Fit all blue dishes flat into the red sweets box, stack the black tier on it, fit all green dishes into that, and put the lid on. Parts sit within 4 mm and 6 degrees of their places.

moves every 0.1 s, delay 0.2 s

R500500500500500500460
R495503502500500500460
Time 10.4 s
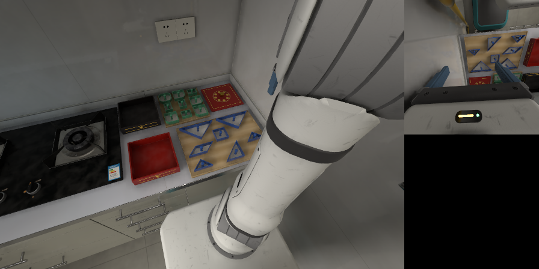C553 R566595366500600500405500468110e526516284

R487509504500501500460
R476517508500505500460
R465524511500509500460
R459528513500512500460
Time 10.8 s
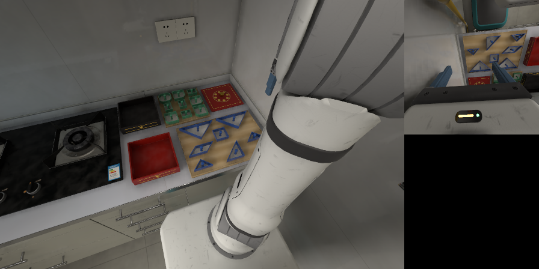C553 R562598368500600500405500469092e526516284

R457529514500513500460
R457529514501514501460
R457529514501514501467
R457529514500514501500
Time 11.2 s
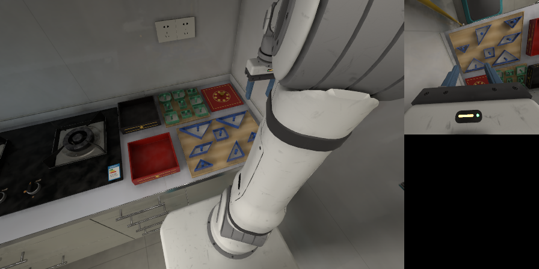C553 R545610373501600499401501487056e525516288

R457529515500514501500
R457529515501514501500
R457529514501514500500
R457529514500514500500
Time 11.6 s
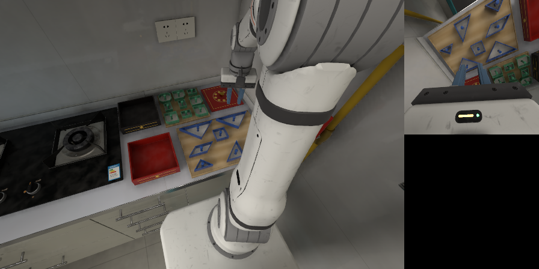C553 R526622379500600500400500507028e524517296

R456529515500514501500
R458528515501513501500
R461527513501511501500
R468521510501507501500
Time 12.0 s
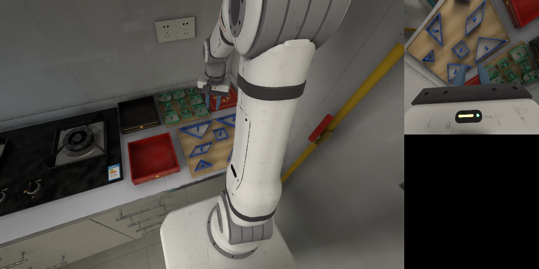C553 R508635385500600499404501528028e519520309

R478514508500504501500
R489508504
R496505502
R500503500
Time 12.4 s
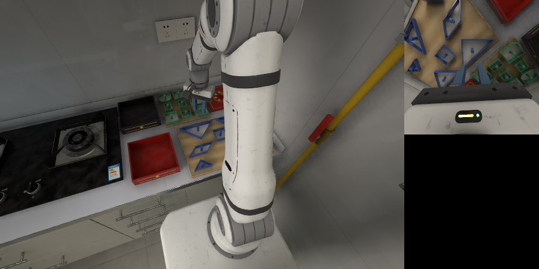C553 R496643389500600500407500537028e514524318

hold
R500501500
hold
R500500500
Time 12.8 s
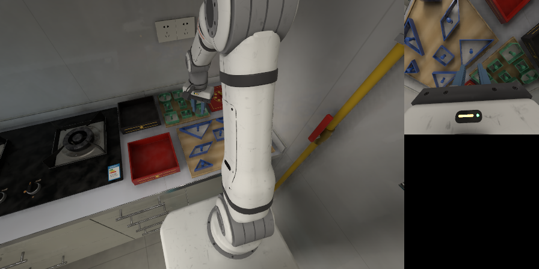C553 R496644389500600500407500537028e513525320

hold
hold
R500500501 B499500500
R499500504 B497500500
R498499506 B494500500
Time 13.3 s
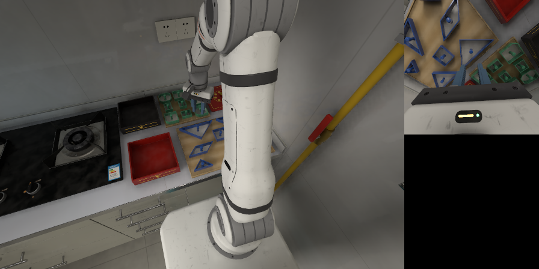C553 R496644389500600500407500537028e513525320

R497499509 B491500500
R496499510 B488500500
R495500512 B486500500
R495500513 B486500500
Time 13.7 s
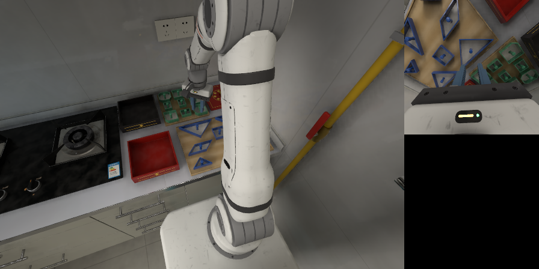C553 R495644392500600500407500537028e512526322

R496500513 B486500500
R496500512 B487500500
R497499509 B489500500
R497500507 B492500500
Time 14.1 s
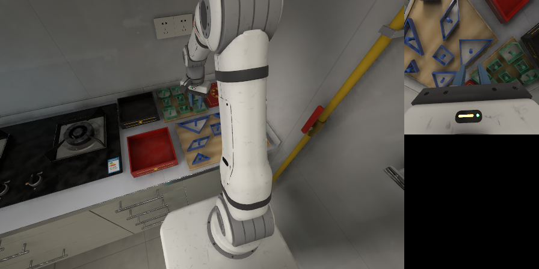C553 R493645397500600500407500537028e511528325

R498500505 B495500500
hold
hold
R500501500
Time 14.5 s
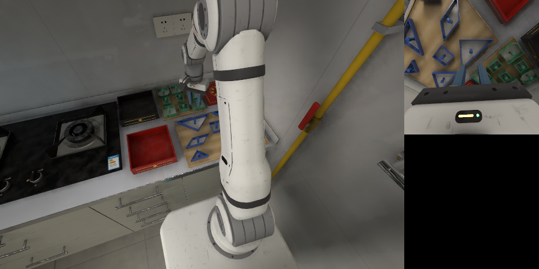C553 R492644401500600500407500537028e510529328

R499509498
R499520495
R498532493
R498538493
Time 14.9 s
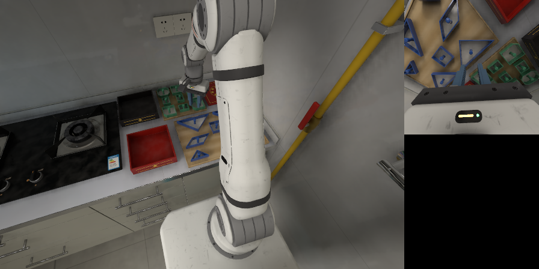C553 R491647400500600500407500537028e510530329

R498539494
R499536497
R500526499
R500515500
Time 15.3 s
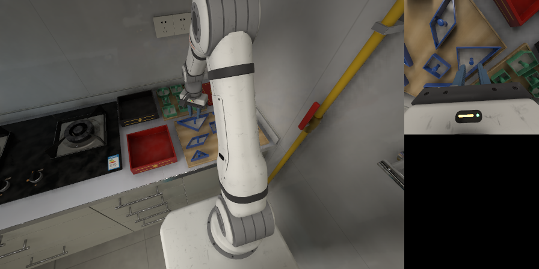C553 R491661398500600500407500537028e508534335

hold
R500501499
hold
R500500500500500500480
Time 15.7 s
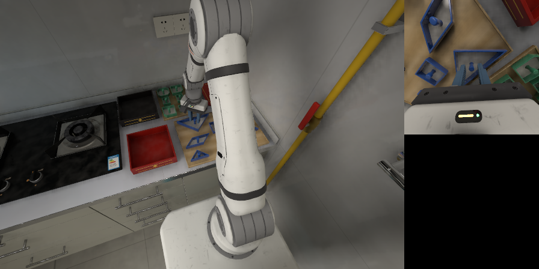C553 R491669397500600500407500537028e506538339

hold
hold
hold
hold
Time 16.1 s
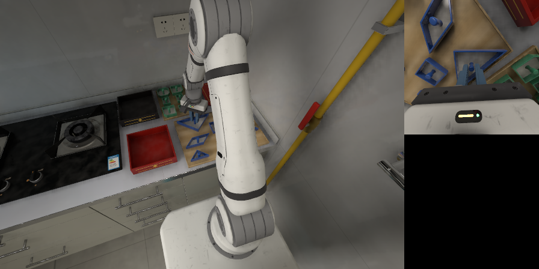C553 R491669397500600500407500537013e506538339

hold
R500494500
R500484500
R493474496
R479469489
R465473483
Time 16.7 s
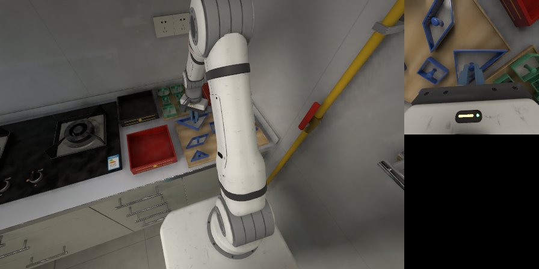C553 R491666397500600500407500537012e507536337

R456484480
R452494478
R451498477
R451499477
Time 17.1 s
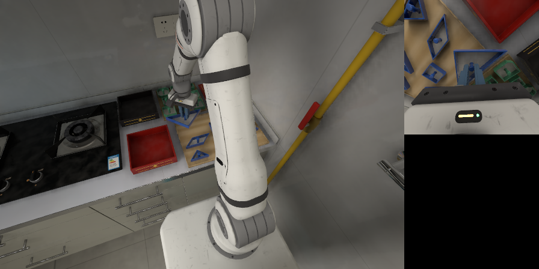C553 R480656392500600500407500537012e503531329

R451499477
R452500478
R455501478
R463502482
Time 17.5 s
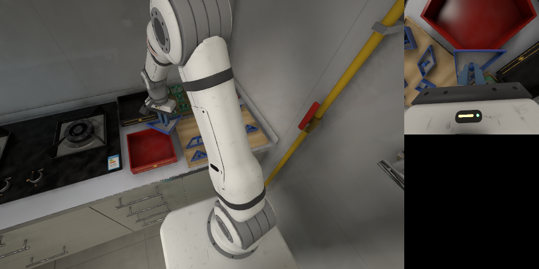C553 R456655381500600500407500537012e493532324

R475503489
R488504494
R496504498
hold
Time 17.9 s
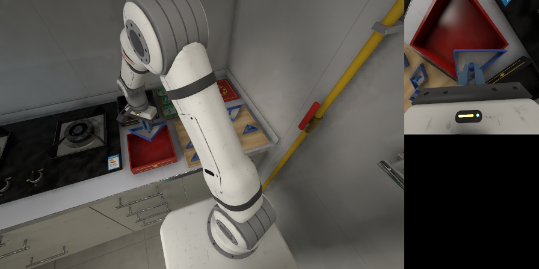C553 R441656374500600500407500536012e486534322

R500501500
R500501500
hold
hold
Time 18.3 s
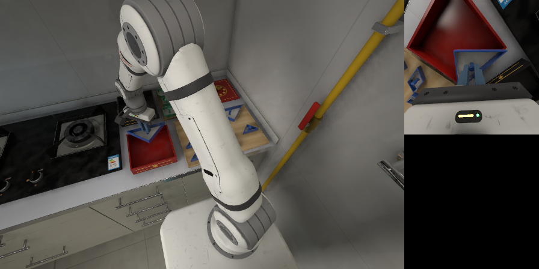C553 R439657373500600500407500537012e485534322

hold
R500502500
R499506500
R499509500
R499510500
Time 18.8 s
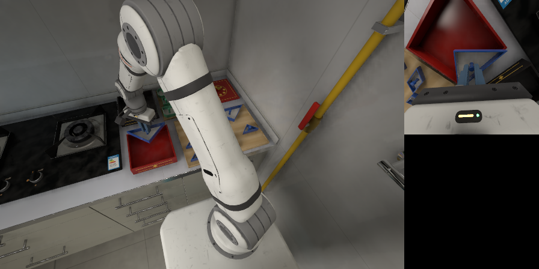C553 R439658373500600500407500537012e484535323

R500510500
R501511500
R500511500
R500511500
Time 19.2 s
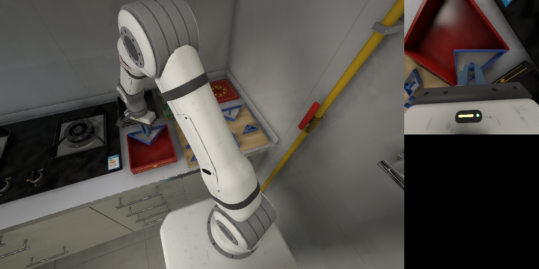C553 R439663373500600500407500537012e483536324

R500510501
R500509502
R499506502
R500504500
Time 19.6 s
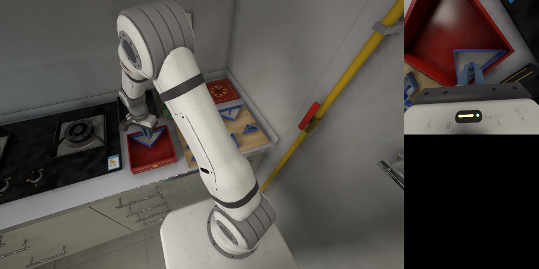C553 R439668374500600500407500537012e481539327

R500502500
hold
hold
R500501500500500500510
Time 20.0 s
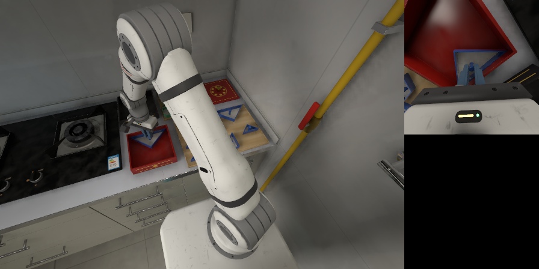C553 R439670374500600500407500536012e480540328

R500501500500500500508
hold
hold
R500494500
R500484500
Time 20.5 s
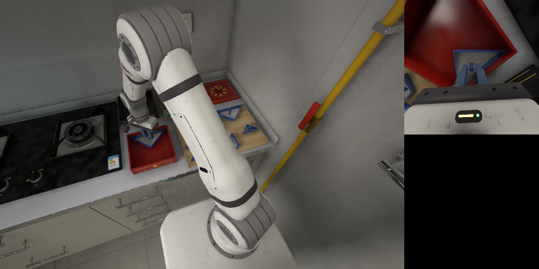C553 R439670374500600500407500537020e480540328

R510478504
R527477511
R542483517
R548491520500501499500
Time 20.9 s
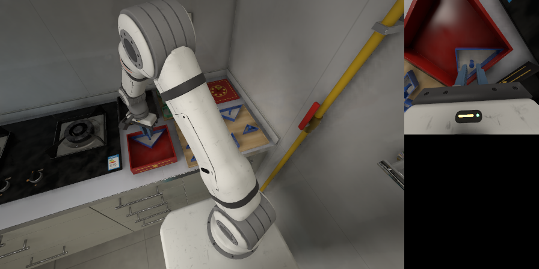C553 R440664375500600500407500536020e483537326

R549496521500502499508
R549499521
R550498521500501500500
R550498521501502500500
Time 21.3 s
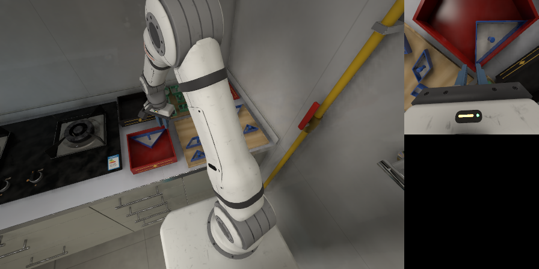C553 R460660383500600500407500538020e494533327

R550499521
R550499521500501499500
R550499521500501499500
R550499521500502499500
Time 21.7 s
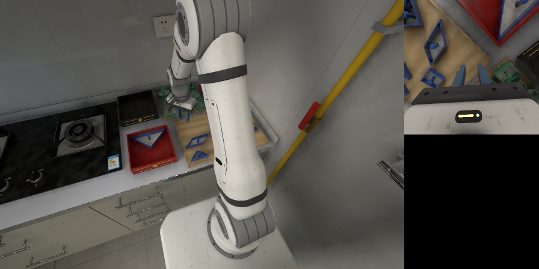C553 R481659392499600500408499540028e504532331

R550498521
R549498522500501499500
R549498521500502499500
R550498521
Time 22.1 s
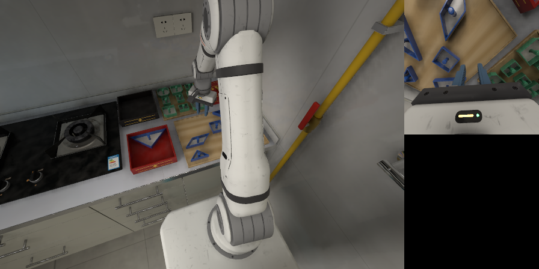C553 R500659400500600500409500541028e513533335

R549499520
R546499520501501500500
R537499516
R525499511
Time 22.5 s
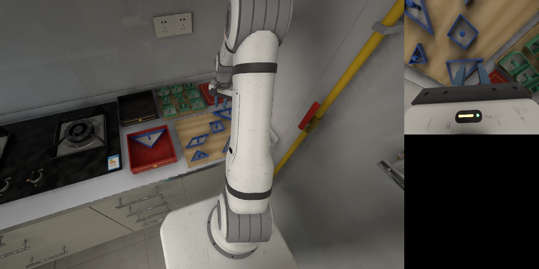C553 R524658410500600500410500543028e523536340

R513500506
R505502502
R501502500
hold
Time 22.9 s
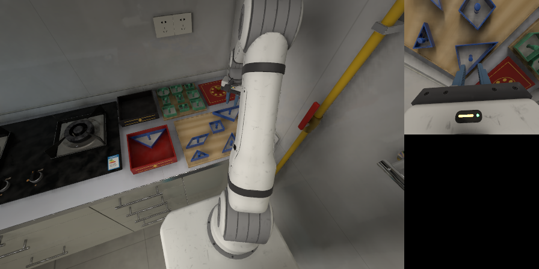C553 R535658415500600500410500544028e529539343

R500501500
hold
R500500500
hold
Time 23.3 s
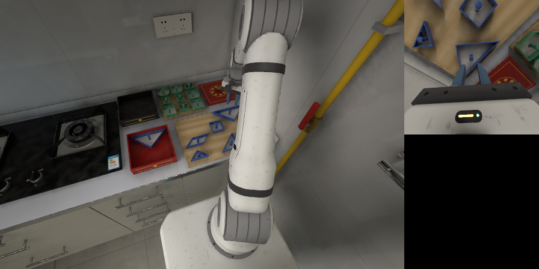C553 R536658415500600500410500544028e529539343

hold
R499506497
R497513495
R497519495
R498521496499501500500
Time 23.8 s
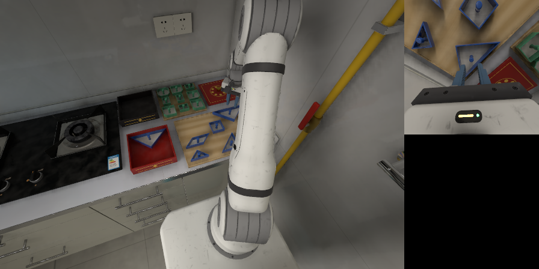C553 R535660414500600500410500544028e529539343

R499517497
R500510500500500500500
R500504500
hold
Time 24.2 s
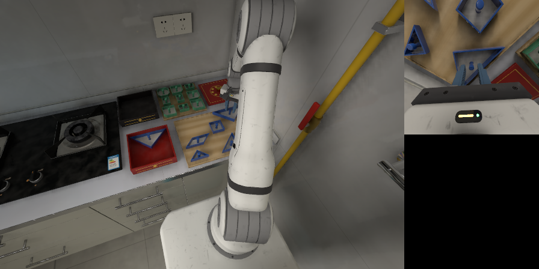C553 R535668413500600500411500545028e528542347

hold
R500499500500500500480
hold
hold
hold
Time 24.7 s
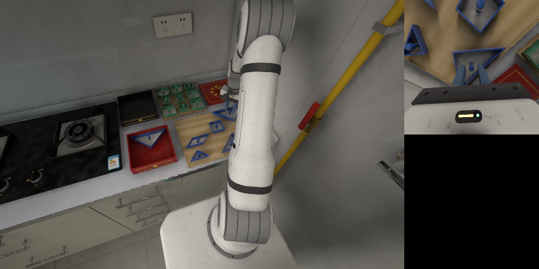C553 R535668413500600500410500544025e529543347

hold
hold
R500494500
R500484499
R492474495500498500500
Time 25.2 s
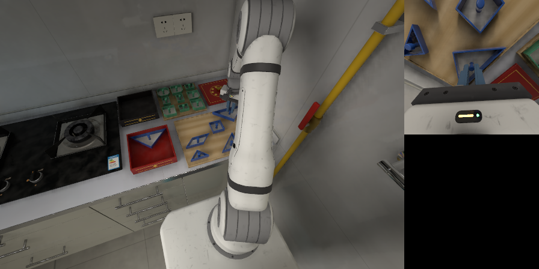C553 R535668413500600500410500544012e529543347

R478469487500496500500
R466474481500491500500
R460485478500486500500
R460495477500482500500
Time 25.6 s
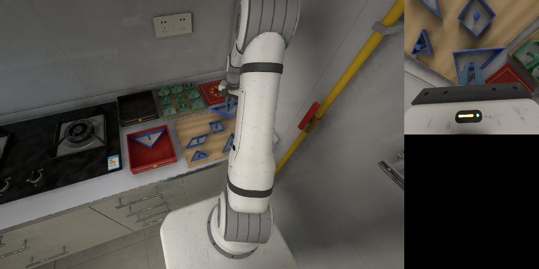C553 R530659410500600500409500542012e526537341

R460499478500481500500
R460499478500481500500
R461499478499481501500
R461499478499481501500
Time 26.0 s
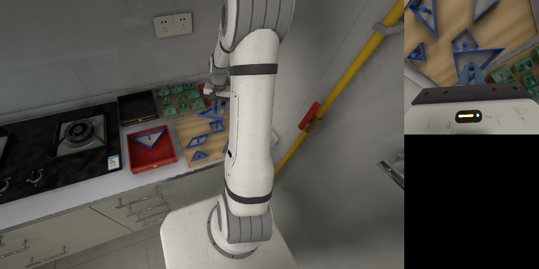C553 R513655401501600500402501519012e518532333

R461500478500481500500
R461500478500481500500
R461500478500481500500
R461500478500481501500
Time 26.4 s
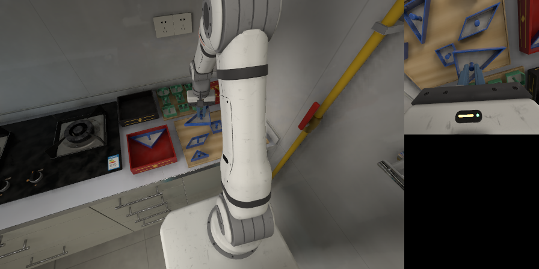C553 R496655392501600500400501490012e511529328

R461499478500481501500
R461499478499481500500
R461499478499481500500
R460500479500481500500
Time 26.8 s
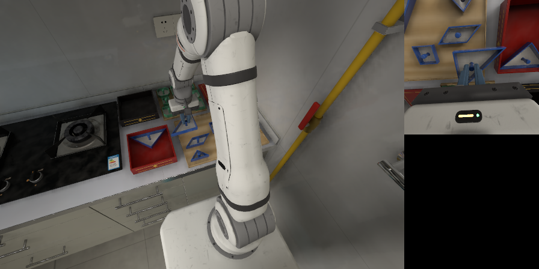C553 R479655382500600501407500463012e504528323

R461499478500481501500
R461499478500481501500
R461499478500481500500
R461500478499481500500
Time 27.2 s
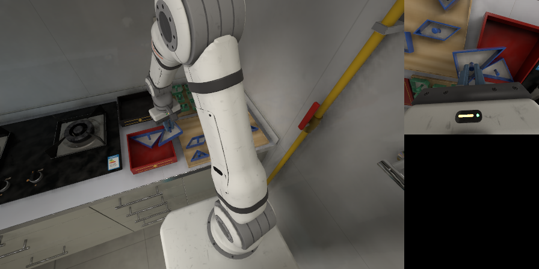C553 R462655373501600500421501438012e497528319

R461500479499481500500
R460500479500483501500
R459501477500486501500
R465502480500490501500
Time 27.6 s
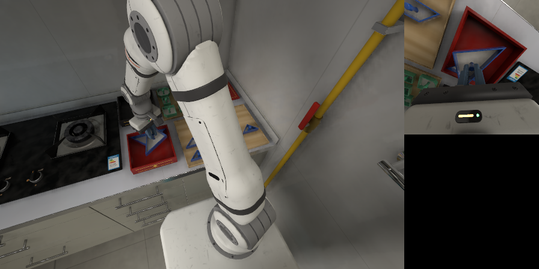C553 R446655364501600500442500418012e489529316

R476504487500495500500
R488505494
R496504498
R500503499
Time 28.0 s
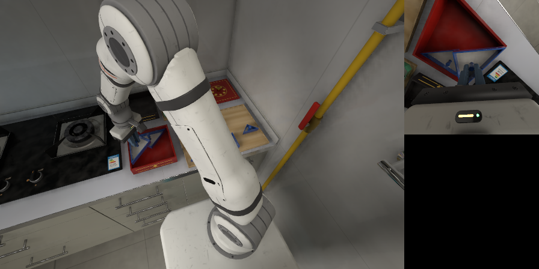C553 R431657356500600500455501411012e482531313

hold
R500501500
hold
hold
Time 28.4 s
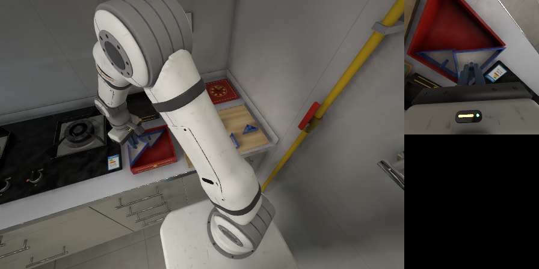C553 R430658355500600500455500411012e481532314

hold
R500500500
R500502500
R499506500
R500509500
R500510500
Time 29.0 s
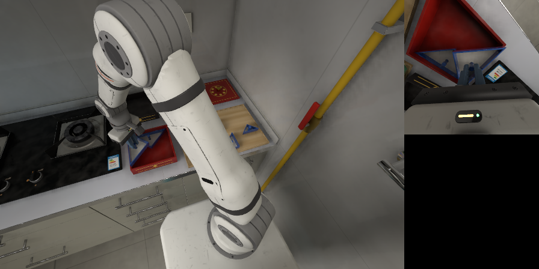C553 R430659355500600500455500411012e480533314

R500511500
R500511500
R500511500
R499510501
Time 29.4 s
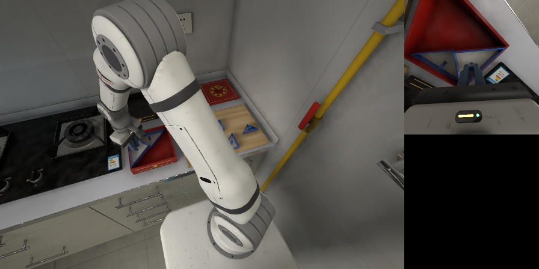C553 R430663356500600500455500411012e478535316

R498509501
R498507501
R499504500500500501500
R499502500
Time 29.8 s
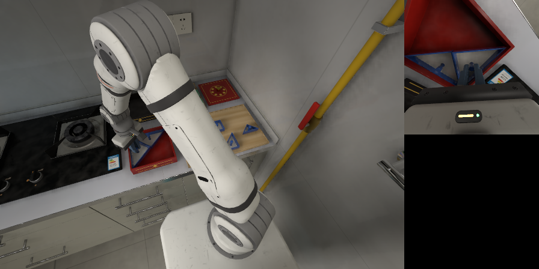C553 R429668356501600500455500410012e475537318

hold
hold
R500500500
hold
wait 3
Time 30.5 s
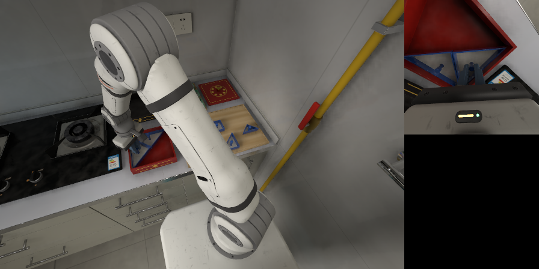C553 R429669356500600500455500410012e475537318

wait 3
R500500500500500500510
R500500500500500500508
hold
hold
R500497500
R500489500
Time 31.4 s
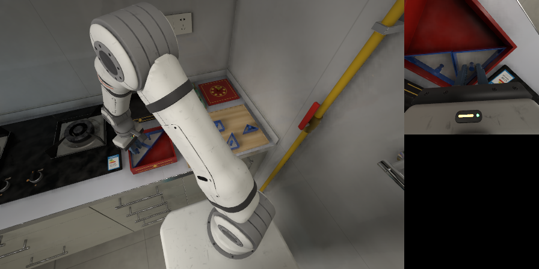C553 R429669356500600500455500410020e475537318

R504482500
R520479502500502500500
R538482504500504500500
R549488506500506500500
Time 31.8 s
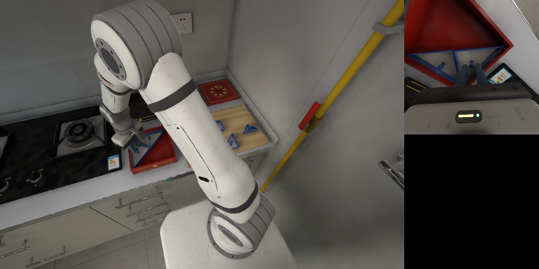C553 R430665356500600500455500410020e477535317

R552495506500508499508
R552498506500509499500
R552499506500509500500
R553499506500508500500
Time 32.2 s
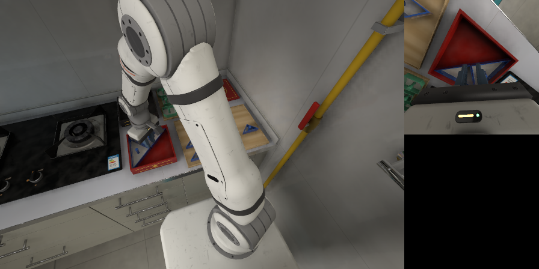C553 R448660358500600500448500415020e490529314

R553499506500508499500
R553499506500509499500
R553499505500509499500
R553498506500509499500
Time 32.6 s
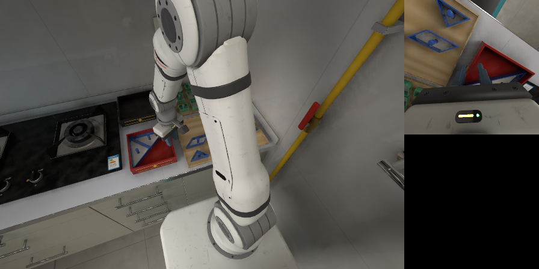C553 R468659360499600500439500421028e501525314

R552498506500508499500
R552499506500508499500
R553499506500509499500
R553499507500509499500
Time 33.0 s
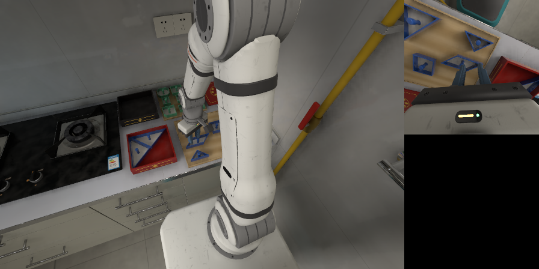C553 R493658363499600500428500431028e511522313

R552499507500508499500
R550498506500507499500
R544498505500505499500
R532499504
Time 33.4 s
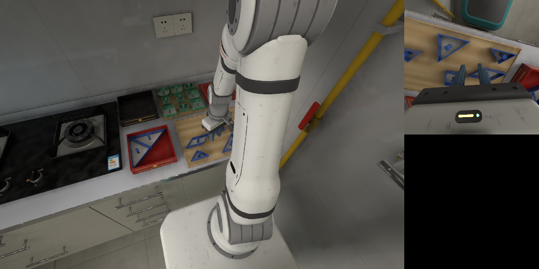C553 R516658366499600500420499440028e520522313

R520500503
R509501502
R503502501
R500502501
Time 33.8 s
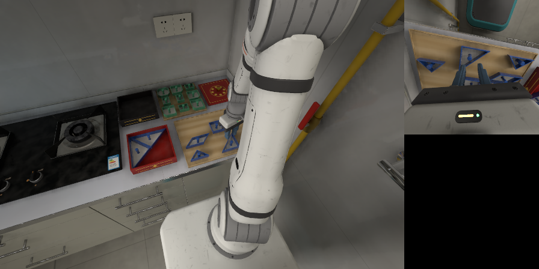C553 R530658367500600500417499444028e526522314

R500502500
R500501500
hold
hold
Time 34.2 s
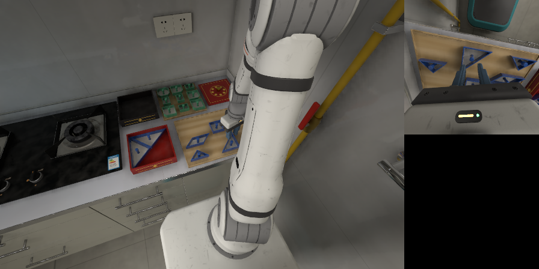C553 R531658367500600500417500444028e526522315

R500501499
R501506497500501500500
R502512495
R503517496
R502520497
